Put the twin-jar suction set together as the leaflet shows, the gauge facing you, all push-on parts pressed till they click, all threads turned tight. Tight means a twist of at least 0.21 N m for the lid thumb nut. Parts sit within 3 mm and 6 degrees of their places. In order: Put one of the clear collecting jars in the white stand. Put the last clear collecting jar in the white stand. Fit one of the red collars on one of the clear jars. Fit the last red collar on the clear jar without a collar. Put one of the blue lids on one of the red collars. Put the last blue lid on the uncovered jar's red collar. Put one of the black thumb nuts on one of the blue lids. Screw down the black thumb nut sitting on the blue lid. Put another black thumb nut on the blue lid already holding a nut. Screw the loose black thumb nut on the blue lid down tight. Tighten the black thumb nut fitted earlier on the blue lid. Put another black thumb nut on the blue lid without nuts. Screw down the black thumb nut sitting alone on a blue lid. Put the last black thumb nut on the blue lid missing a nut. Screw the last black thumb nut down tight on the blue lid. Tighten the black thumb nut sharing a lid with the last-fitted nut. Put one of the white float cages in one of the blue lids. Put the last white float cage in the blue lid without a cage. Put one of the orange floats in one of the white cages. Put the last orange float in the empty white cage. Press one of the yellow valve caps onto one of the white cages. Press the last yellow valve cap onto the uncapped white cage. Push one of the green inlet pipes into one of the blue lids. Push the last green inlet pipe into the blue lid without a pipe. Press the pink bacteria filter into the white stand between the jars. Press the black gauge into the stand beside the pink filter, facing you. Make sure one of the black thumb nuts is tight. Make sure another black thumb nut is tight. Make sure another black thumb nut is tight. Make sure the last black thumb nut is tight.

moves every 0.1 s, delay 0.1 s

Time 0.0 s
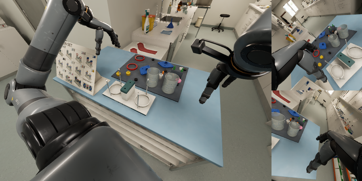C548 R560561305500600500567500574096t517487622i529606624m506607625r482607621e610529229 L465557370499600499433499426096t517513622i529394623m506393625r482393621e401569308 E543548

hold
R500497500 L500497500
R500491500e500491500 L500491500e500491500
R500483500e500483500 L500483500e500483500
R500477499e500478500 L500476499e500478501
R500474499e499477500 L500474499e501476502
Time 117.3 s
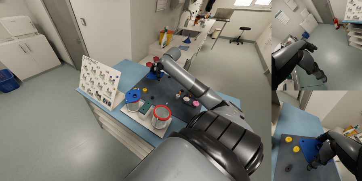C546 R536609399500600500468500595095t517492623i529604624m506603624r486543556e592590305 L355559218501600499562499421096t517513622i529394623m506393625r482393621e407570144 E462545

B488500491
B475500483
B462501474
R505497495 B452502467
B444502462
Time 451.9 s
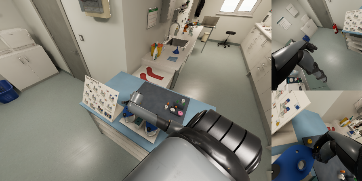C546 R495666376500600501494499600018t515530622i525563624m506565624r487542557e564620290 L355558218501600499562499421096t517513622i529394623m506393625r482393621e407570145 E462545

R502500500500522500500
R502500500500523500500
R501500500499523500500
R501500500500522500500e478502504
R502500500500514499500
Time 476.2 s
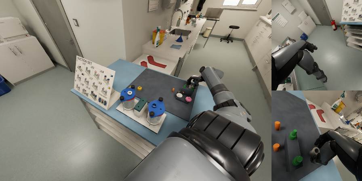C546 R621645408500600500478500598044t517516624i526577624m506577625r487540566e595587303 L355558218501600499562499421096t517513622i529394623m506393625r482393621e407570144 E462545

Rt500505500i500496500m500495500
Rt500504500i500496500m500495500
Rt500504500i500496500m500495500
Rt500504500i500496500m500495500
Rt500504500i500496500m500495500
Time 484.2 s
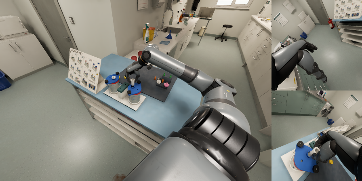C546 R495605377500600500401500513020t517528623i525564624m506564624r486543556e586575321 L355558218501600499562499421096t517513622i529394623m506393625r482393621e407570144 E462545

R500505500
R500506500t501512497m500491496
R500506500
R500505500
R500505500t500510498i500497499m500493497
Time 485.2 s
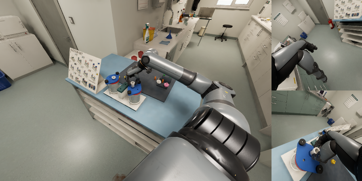C546 R494611377500600500401500512021t517527624i525564624m506564624r486543556e586577320 L355558218501600499562499421096t517513622i529394623m506393625r482393621e407570144 E462545

R501505500
R500505500
R500506500
R501506500
R501506500
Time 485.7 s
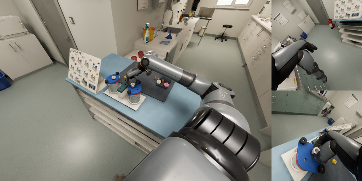C546 R494615377500600500401500512021t517527624i525564625m506564624r486543556e586578320 L355558218501600499562499421096t517513622i529394623m506393625r482393621e407570144 E462545

R500505500
R500500500t500510498i500496499m500493498
R501499500500500500500t501511498m500493498
hold
R500500500m500492497
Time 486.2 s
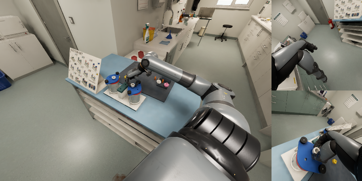C546 R495615377500600500401500512020t517527624i525564625m506564624r486543556e586579320 L355558218501600499562499421096t517513622i529394623m506393625r482393621e407570144 E462545

hold
hold
Rt500509498i500497499m500493497
Rt500508498
Rm500494498
R500501501
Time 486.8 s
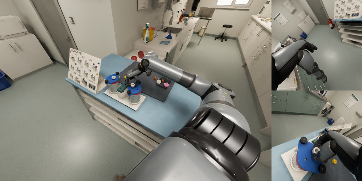C546 R494615377500600500401500512020t517527624i525563624m506564624r486543556e586579320 L355558218501600499562499421096t517513622i529394623m506393625r482393621e407570144 E462545

R500504501
R500506500
R500500500t500511497m500494498
Rt500512497i500497499
hold
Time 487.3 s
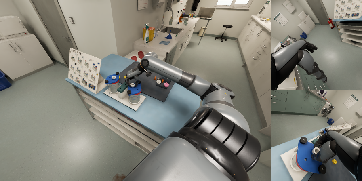C546 R494615377500600500401500512020t517527624i525563624m506564624r486543556e586579320 L355558218501600499562499421096t517513622i529394623m506393625r482393621e407570145 E462545

Rm500493497
hold
hold
Rt501510498
Rt501508499i500498500m500494498
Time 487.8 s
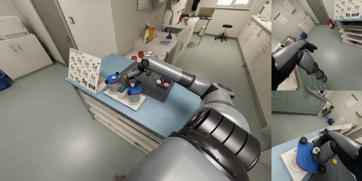C546 R494615377500600500401500512020t516527624i525563624m506564624r486543556e586579320 L355558218501600499562499421096t517513622i529394623m506393625r482393621e407570145 E462545

Rt501509498
R499499499
R499501499
R500503500
R500505500
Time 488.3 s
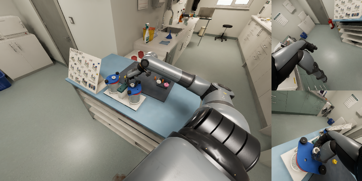C546 R494616377500600500401500512020t517527624i525564625m506564624r486543556e585579320 L355558218501600499562499421096t517513622i529394623m506393625r482393621e407570145 E462545

R500505500
R500504500
R500504500t500510498i500497499
R500500500500500500500t500512497i500496498m500492497
hold
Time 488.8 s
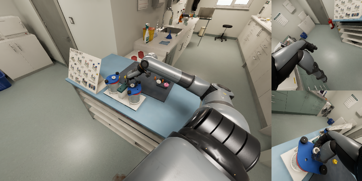C546 R494617377499600500401499513020t517527624i525563624m506564624r486543556e585580320 L355558218501600499562499421096t517513622i529394623m506393625r482393621e407570145 E462545

hold
hold
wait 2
Rt500507499i500498500m500496499
Rt500501500i500499500m500499500
Rt500499500i500501500m500501500
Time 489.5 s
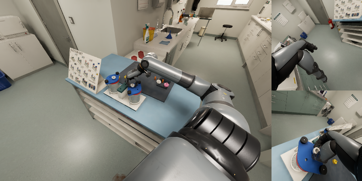C546 R494617377499600500401499513020t516527624i525563624m506564624r486543556e586580320 L355558218501600499562499421096t517513622i529394623m506393625r482393621e407570145 E462545

Rt500499500i500502500m500502500
Rt500498500i500503500m500502500
Rt500498500i500503500m500503500
Rt500492500i501508501m500509500r500499503
Rt501493500i501508501r500498506
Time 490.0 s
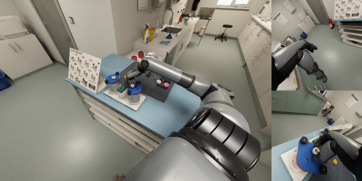C546 R494617377500600500401499513026t516524624i525566624m506567624r486543556e586580319 L355558218501600499562499421096t517513622i529394623m506393625r482393621e407570144 E462545

Rt501496500r500498508
Ri500503500
Ri500502500r500499504
Rr500500503
hold
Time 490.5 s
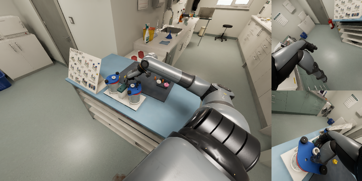C546 R494617377499600500401499513040t517518624i526574625m506575624r487540565e586580319 L355558218501600499562499421096t517513622i529394623m506393625r482393621e407570144 E462545

hold
R500499500
hold
R502493502500501500500
R505482505500504500500
R512478514500509500500
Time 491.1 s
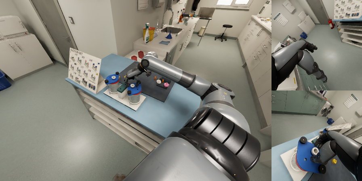C546 R495614378500600500401500514040t517518624i526575625m506575624r487541567e586579320 L355558218501600499562499421096t517513622i529394623m506393625r482393621e407570144 E462545

R523486528500517501500
R532496539500522500500
R535503543500524500500
R535506543500524500500
R535508542500524500500
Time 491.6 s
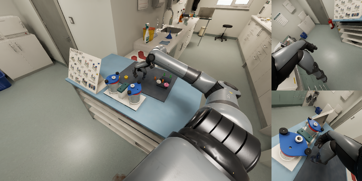C546 R509610396499600500412499548040t517518624i526575625m506575624r487541567e588576319 L355558218501600499562499421096t517513622i529394623m506393625r482393621e407570144 E462545

R535509542500524500500
R534511542500524499500
R534513542500524499500
R534515542501524500500
R533516541501524500500
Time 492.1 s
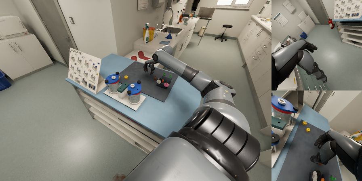C546 R528616419499600499442500581040t517518624i526575625m506575624r487541567e586576321 L355558218501600499562499421096t517513622i529394623m506393625r482393621e407570145 E462545

R533518541501525499500
R531522539501524499500
R529526536501523499500
R523528529501521499500
R513527517501515499500
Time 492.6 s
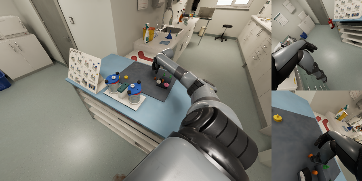C546 R545628439499600499483501599040t517518624i526575625m506575624r487541567e574580328 L355558218500600499562499421096t517513622i529394623m506393625r482393621e407570144 E462545

R505521508501509499500
R501511502
R500502500501501500500
hold
hold
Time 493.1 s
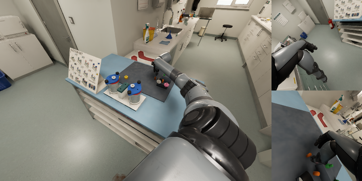C546 R548635443499600500495500600040t517518624i526575625m506575624r487541567e567583330 L355558218501600499562499421096t517513622i529394623m506393625r482393621e407570145 E462545

R500510499t500505500i500496500m500496500
R500520498500500499500i500498500m500498500
R500522499t500503500i500498500
R500519500t500502500i500498500m500499500
R500516500t500505499i500496500m500497500r500500499
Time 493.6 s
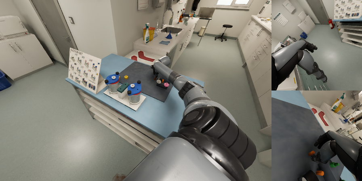C546 R548642442500600500495500600034t517522624i526572625m506573625r487541567e566585330 L355558218501600499562499421096t517513622i529394623m506393625r482393621e407570144 E462545

R501512500t500502500i500499500m500499500r500499500
R500506499t500499500m500499500
R500502499i500501500r500500501
hold
hold
Rt500503500i500497500m500497500
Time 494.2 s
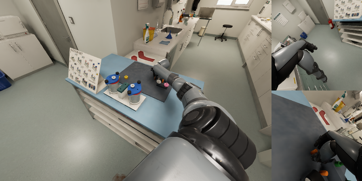C546 R548647442500600500495500600031t517523624i526571625m506571624r487540567e564587330 L355558218501600499562499421096t517513622i529394623m506393625r482393621e407570144 E462545

Rt500506500i499494500m500495500
Rm500495500
Rt500505500i499494500m500495500
Rt500504500i499494500m500495500
Rt500504500i499494500m500495500
Rt500505500i499494500m500495500
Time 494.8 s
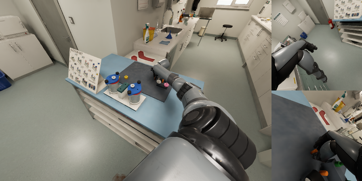C546 R548647442500600500495500600017t517530624i525563625m506564625r487540567e564587330 L355558218501600499562499421096t517513622i529394623m506393625r482393621e407570144 E462545

Rt500505500i499494500m500495500
Rt500505500i499494500m500495500
Rt500500499i500498499m500495500
Rt500500499m500497500
Rt500507498i500495498m500499499r500500499
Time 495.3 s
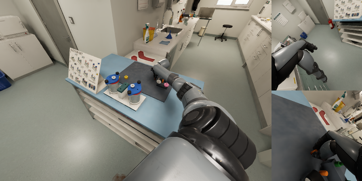C546 R548646442500600500495500600007t517533624i524557626m506557625r487540567e564587330 L355558218501600499562499421096t517513622i529394623m506393625r482393621e407570145 E462545

Rt501512497i499493498m500498498r500500497
Ri499494499
Rr500500497
Rt502509498r500500497
R499497500r500500497
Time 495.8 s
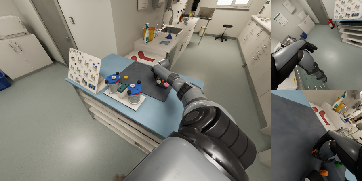C546 R548646442500600500495500600006t516534623i524556625m506557625r487540564e564587330 L355558218501600499562499421096t517513622i529394623m506393625r482393621e407570144 E462545

R497486499
R492475497r500500497
R479470491e515493497
R467471485
R460473482t502510497i499493497m500496498r500501498
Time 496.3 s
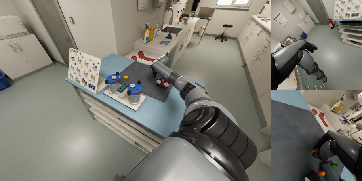C546 R543637440500600500495500600006t517534624i524556626m506557625r487540560e568585329 L355558218501600499562499421096t517513622i529394623m506393625r482393621e407570144 E462545

R457474481t502511497i499492497
R457476482t502512496m500495497r500501498
R457477482m500495498r500501499
R456478481499500501500r500501499
R456479480r500501499
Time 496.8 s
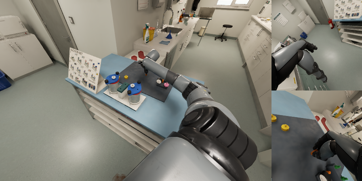C546 R521623430501600501495499600005t517535624i524556625m506556624r487542557e569584329 L355558218501600499562499421096t517513622i529394623m506393625r482393621e407570144 E462545

R455478481
R455479480e483497508
R456480481
R455481480
R455482480
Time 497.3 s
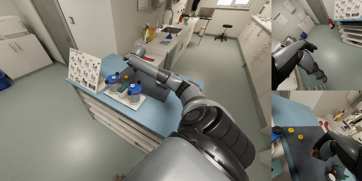C546 R496612420500600500495500600005t517535624i524556625m506556624r486543556e561585332 L355558218501600499562499421096t517513622i529394623m506393625r482393621e407570144 E462545

R455481480
R454482480
R454484480
R455486481
R459490482e471494504
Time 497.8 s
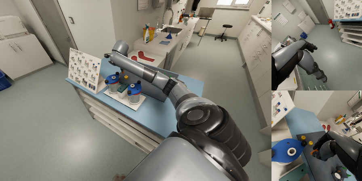C546 R471603409500600500495500600005t517535623i524556625m506556624r486543556e545584336 L355559218501600499562499421096t517513622i529394623m506393625r482393621e407570144 E462545

R469498486
R480505491
R491506496
hold
hold
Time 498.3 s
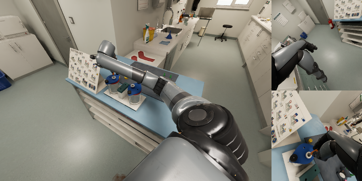C546 R457602402500600500495500600005t517535623i524556625m506556624r486543556e534583337 L355559218501600499562499421096t517513622i529394623m506393625r482393621e407570144 E462545

hold
hold
R500502499
R500504498
R500505498501500500500
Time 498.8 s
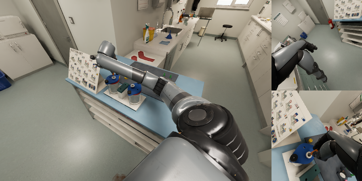C546 R457603402500600500495500600005t517535623i524556625m506556624r486543556e534583337 L355559218501600499562499421096t517513622i529394623m506393625r482393621e407570144 E462545

R500505499
R500506499
R499506500
R500506500
R500506500
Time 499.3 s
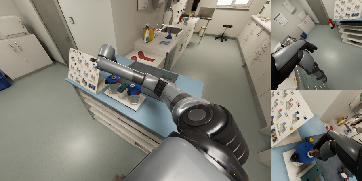C546 R456606402500600501495499600005t517535623i524556625m506556624r486543556e535585336 L355559218501600499562499421096t517513622i529394623m506393625r482393621e407570144 E462545

R500506500
R500505500
R500505500
R500505500
R500505500
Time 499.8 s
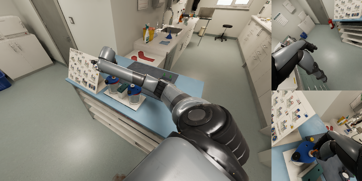C546 R456609401500600501495499600005t517535623i524556625m506556624r486543556e535586335 L355559218501600499562499421096t517513622i529394623m506393625r482393621e407570144 E462545

R500505500
R500506500
R501506500
R501506500
R500505500
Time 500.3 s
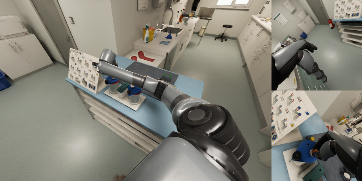C546 R457612402500600501495499600005t517535623i524556625m506556624r486543556e536587335 L355559218501600499562499421096t517513622i529394623m506393625r482393621e407570144 E462545

R500505499
R500505499
R500503500
R500503500
R500500500
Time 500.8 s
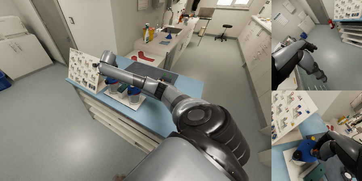C546 R457613402500600501495499600005t517535623i524556625m506556624r486543556e536588335 L355559218501600499562499421096t517513622i529394623m506393625r482393621e407570145 E462545

hold
hold
hold
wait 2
Rt501506499i500496499m500498499
Rt500501500i500501500m500499500
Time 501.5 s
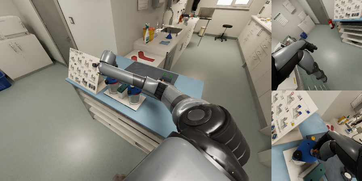C546 R457613401500600501495499600005t517535624i524556625m506556624r486543556e536588334 L355559218501600499562499421096t517513622i529394623m506393625r482393621e407570144 E462545

Rt500499500m500501500
Rt500499500i500502500m500502500
Rt500498500i500502500m500503500
Rt500498500i500503500m500503500
Rt500492500i501513500m500509500r500499504
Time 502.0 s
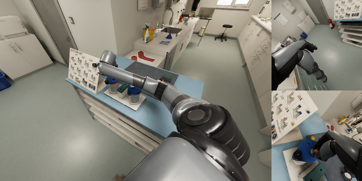C546 R457613401500600501495499600010t516532624i524558625m506559625r486543556e536588334 L355559218501600499562499421096t517513622i529394623m506393625r482393621e407570144 E462545

Rt501490500i502516500m500511500r500499505
Rt501493500i501515499r500500506
Ri500504499r500499505
Ri500499500r500499505
Ri500497500
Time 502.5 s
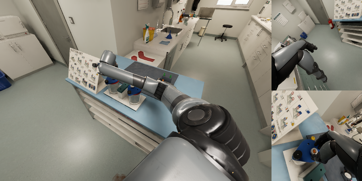C546 R457613401500600501495499600032t517523624i526574625m506570625r487542563e536588334 L355559218501600499562499421096t517513622i529394623m506393625r482393621e407570144 E462545

Rr500499502
hold
R500499500
R500498500
R504493501500499500500
R512485503500496499500
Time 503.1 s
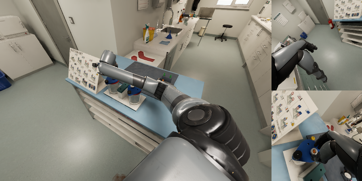C546 R457613401500600501495499600032t517523624i526571625m506571625r487540566e536588334 L355559218501600499562499421096t517513622i529394623m506393625r482393621e407570144 E462545

R526485507500492498500
R541493511500489497500
R551501514501487496500
R553505515501486496500
R553507514501486496500
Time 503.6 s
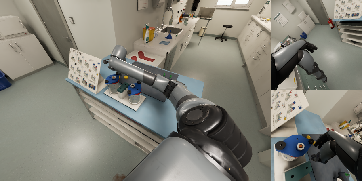C546 R473609406504600502479499598032t517523624i526571625m506571625r487540566e550586334 L355559218501600499562499421096t517513622i529394623m506393625r482393621e407570144 E462545

R552508513501486496500
R551508513501486496500e540488488
R552509514501486496500
R551510514501486497500
R551511513502487497500
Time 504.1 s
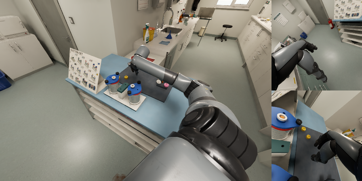C546 R502613414511599506453500588032t517523624i526571625m506571625r487540566e573581328 L355559218501600499562499421096t517513622i529394623m506393625r482393621e407570144 E462545

R552511514503487496500
R552512513502486496500
R552512513502486497500
R551513513503486497500
R551514513503486497500
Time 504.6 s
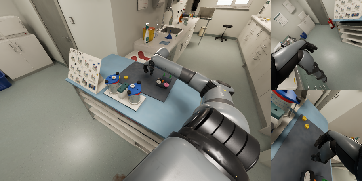C546 R530619421514598513432500573032t517523624i526571625m506571625r487540566e586576321 L355559218501600499562499421096t517513622i529394623m506393625r482393621e407570144 E462545

R551515513503486497500
R550517513503486497500
R548519512503486497500
R539519510503488497500
R525519506502492498500
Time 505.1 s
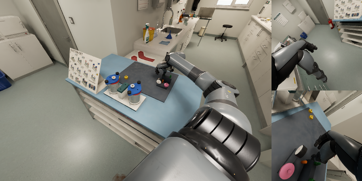C546 R557628428514596523415500553032t517523624i526571625m506571625r487540566e587576320 L355559218501600499562499421096t517513622i529394623m506393625r482393621e407570144 E462545

R513515503501495499500
R505507501501498499500
hold
hold
hold
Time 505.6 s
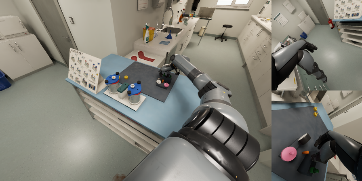C546 R564635430513596526411500545032t517523624i526571625m506571625r487540566e584578322 L355559218501600499562499421096t517513622i529394623m506393625r482393621e407570144 E462545

hold
R500510501
R500521501
R499524501
R499522500
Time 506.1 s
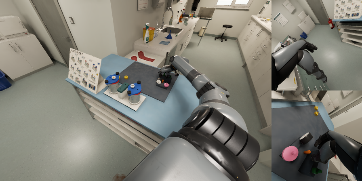C546 R564639431513596526411500546032t517523624i526571625m506571625r487540566e582580322 L355559218501600499562499421096t517513622i529394623m506393625r482393621e407570144 E462545

R500517500
R501513499
R500506499
hold
R500500500
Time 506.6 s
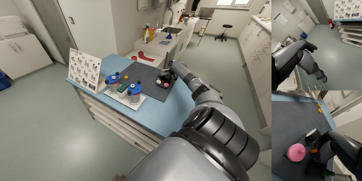C546 R564647430513596526411500545032t517523624i526571625m506571625r487540566e579583323 L355559218501600499562499421096t517513622i529394623m506393625r482393621e407570144 E462545

hold
Rt500504500i500498500m500497500
Rt500506500i500495500m500495500
Rt500506500m500495500
Rt500505500i500495500m500495500
Rt500505500i500495500m500495500
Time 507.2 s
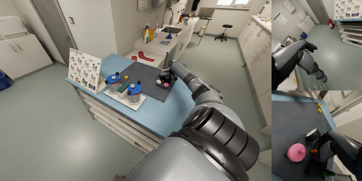C546 R564647430513596526411500546021t517528624i525567625m506566625r487540566e579583323 L355559218501600499562499421096t517513622i529394623m506393625r482393621e407570144 E462545

Rt500505500i500495500m500495500
Rt500506500i500495500m500494500
Rt500506500i500495500m500494500
Rt500506500i500495500m500494500
Rt500502499i500499500m500499499
